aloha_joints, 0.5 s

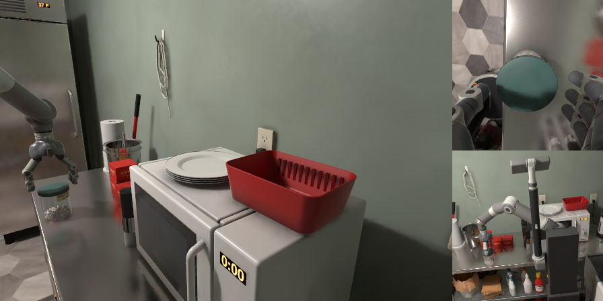R joints -81 50 -23 81 5 64 32, 325 590 1060, 0 0 -100, 100 5 0, 120, tips 0 -72 176, 30 70 178, 0 71 178, -30 70 178. Torso joints 927. Camera 231 -624 1502, 60 74 -29, 78 -63 1
[-1.410, 0.865, -0.408, 1.405, 0.082, 1.110, 0.557, 0.78, 0.000, -0.072, 0.176, 0.030, 0.070, 0.178, 0.000, 0.071, 0.178, -0.030, 0.070, 0.178, 0.927]

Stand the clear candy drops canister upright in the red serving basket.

[-1.401, 0.900, -0.394, 1.407, 0.105, 1.066, 0.565, 0.79, 0.000, -0.073, 0.175, 0.030, 0.070, 0.179, 0.000, 0.071, 0.179, -0.030, 0.070, 0.179, 0.927]
